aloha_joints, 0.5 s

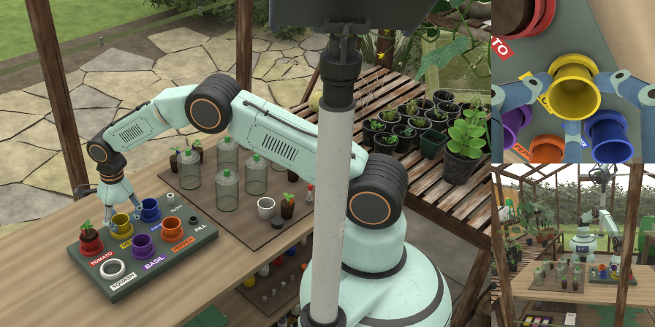R joints -25 61 63 -1 52 86, 578 283 77, -1 1 -100, 50 -87 -1, 45, tips 0 -31 146, 27 15 146, -26 15 146. Torso joints 320. Base. Camera -423 753 1076, 58 -55 -60, -68 -73 1
[-0.445, 1.071, 1.100, -0.026, 0.911, 1.509, 0.32, 0.000, -0.031, 0.146, 0.027, 0.015, 0.146, -0.026, 0.015, 0.146, 0.320, 0.000, 0.000, 0.000]

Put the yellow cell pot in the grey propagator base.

[-0.445, 1.072, 1.100, -0.026, 0.911, 1.509, 0.39, 0.000, -0.036, 0.146, 0.030, 0.017, 0.146, -0.032, 0.018, 0.147, 0.320, 0.000, 0.000, 0.000]
